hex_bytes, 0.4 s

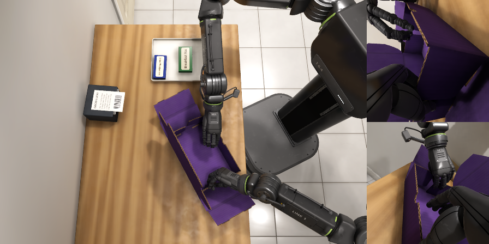R 108 990 228, 0 99 -17, 0 -17 -99, 78, tips 14 -7 105, 17 83 106, 4 85 105, -10 85 102, -24 85 88. L 103 1009 50, -55 75 -37, 60 5 -80, 0, tips 11 -36 103, 17 -45 105, 1 -46 106, -8 -29 96, -23 -41 92. Base. Camera 1056, 0 96 26, 100 0 0

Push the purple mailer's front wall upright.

7CF8207FA8008008000B37F48037FB8008008008008008008008008008008008008058018058745387D6FFF800800800800800800800800800800800800800800800800800800
